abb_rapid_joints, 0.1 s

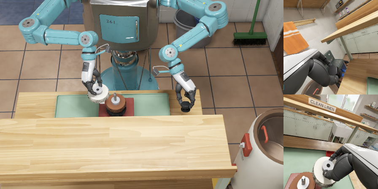R joints 98 29 -80 110 -130 88 -70, 559 -55 226, 16 36 -92, 92 -40 0, 18, tips 15 24 124, 16 70 125, 6 45 63. L joints 125 46 -116 103 49 -85 119, 628 328 258, 40 7 -91, -53 -79 -29, 19, tips 15 -24 124, 15 -71 125, 6 -45 63. Torso joints 263. Base. Camera 1506 192 1572, -57 -3 -82, -7 100 1
T_ROB_R: MoveAbsJ [97.6,29.2,-80.4,110.4,-130.1,87.9,-70.0], vmax, fine, tool0;
T_ROB_R: g_MoveTo 18.2;
T_ROB_R: Set_thumb [15.0,24.1,123.8];
T_ROB_R: Set_index [16.0,69.9,125.1];
T_ROB_R: Set_middle [6.4,44.6,63.2];
T_ROB_L: MoveAbsJ [124.6,46.0,-116.1,103.0,48.8,-85.1,119.5], vmax, fine, tool0;
T_ROB_L: g_MoveTo 19.2;
T_ROB_L: Set_thumb [14.7,-23.9,123.9];
T_ROB_L: Set_index [14.5,-70.9,125.1];
T_ROB_L: Set_middle [6.4,-45.2,62.6];
Set_torso [262.7];
Set_base [0.0,0.0,0.0];

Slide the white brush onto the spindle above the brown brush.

T_ROB_R: MoveAbsJ [99.9,23.4,-79.1,108.1,-127.5,88.5,-71.9], vmax, fine, tool0;
T_ROB_R: g_MoveTo 3.0;
T_ROB_R: Set_thumb [16.8,44.8,117.8];
T_ROB_R: Set_index [18.4,49.7,119.4];
T_ROB_R: Set_middle [6.4,44.6,63.1];
T_ROB_L: g_MoveTo 4.1;
T_ROB_L: Set_thumb [16.3,-44.8,117.9];
T_ROB_L: Set_index [17.6,-49.9,119.0];
T_ROB_L: Set_middle [6.5,-45.2,62.5];
Set_base [-0.1,0.0,0.0];
